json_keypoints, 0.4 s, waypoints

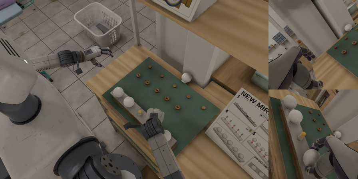R 372 -78 80, -1 0 -100, 74 67 -1, 46, tips 15 15 124, 24 76 125, 6 77 125, -10 42 56, -22 42 51. L 437 353 136, 46 -11 -88, -86 20 -47, 71, tips 15 -4 124, 23 -90 125, 6 -90 125, -10 -40 66, -21 -39 60. Base. Camera 135 -373 1022, 27 45 -85, 74 -67 -12
{"right": {"points": [372.5, -78.1, 200.1, 346.9, -100.5, 80.4, 396.3, -56.2, 79.9], "thumb": [14.8, 15.2, 124.3], "index": [24.3, 76.2, 125.2], "middle": [6.4, 77.1, 125.2], "ring": [-9.9, 42.4, 56.0], "little": [-21.9, 42.1, 51.1]}, "left": {"points": [382.4, 365.4, 242.4, 397.8, 362.1, 115.0, 476.1, 343.5, 157.6], "thumb": [14.8, -3.6, 123.8], "index": [23.4, -89.6, 125.5], "middle": [6.0, -89.9, 124.9], "ring": [-9.5, -39.9, 66.0], "little": [-20.9, -38.8, 59.9]}, "base": [0.0, 0.0, 0.000]}

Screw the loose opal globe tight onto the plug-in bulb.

{"right": {"points": [374.0, -79.2, 200.2, 348.5, -75.4, 80.2, 399.2, -84.4, 80.2], "thumb": [15.8, 32.3, 121.6], "index": [23.4, 69.0, 123.8], "middle": [6.2, 70.6, 123.9], "ring": [-10.0, 42.7, 56.0], "little": [-21.5, 42.1, 51.0]}, "left": {"points": [382.7, 365.4, 242.2, 397.9, 362.1, 114.7, 476.6, 343.5, 157.4], "thumb": [14.7, -2.9, 124.1], "ring": [-9.5, -39.9, 65.8], "little": [-20.7, -38.8, 59.9]}}
